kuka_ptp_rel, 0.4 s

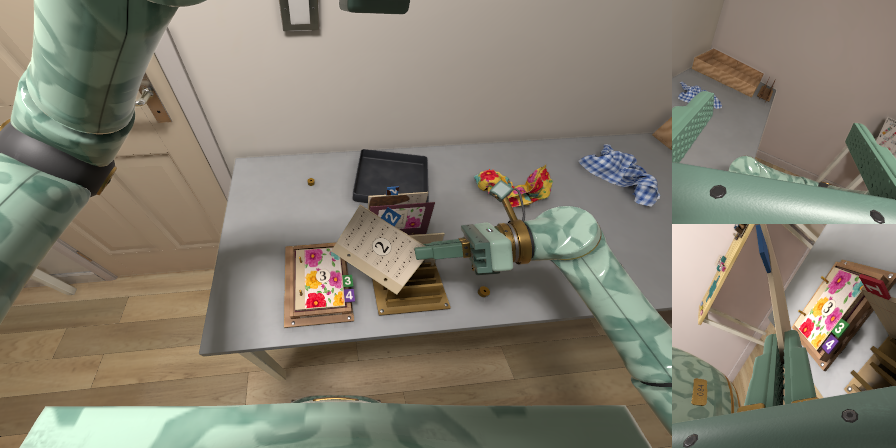R joints 5 40 -8 116 -99 83 -50, 363 -150 191, 6 95 -32, 74 -26 -62, 4. L joints 83 15 -46 123 -128 59 23, 354 -118 575, 15 -99 -7, -96 -16 23, 110. Torso joints 368. Base. Head 0 54. Camera 129 0 594, 59 0 -81, 0 -100 0

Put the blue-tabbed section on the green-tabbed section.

R: PTP_REL {A1 -8.99, A2 -10.19, A3 -0.34, A4 5.78, A5 -6.74, A6 -11.31, A7 15.68}
R: GRIP(4.7)
L: PTP_REL {A1 0.09, A2 -0.02, A3 0.03, A4 -0.01, A5 0.01, A6 0.05, A7 0.03}
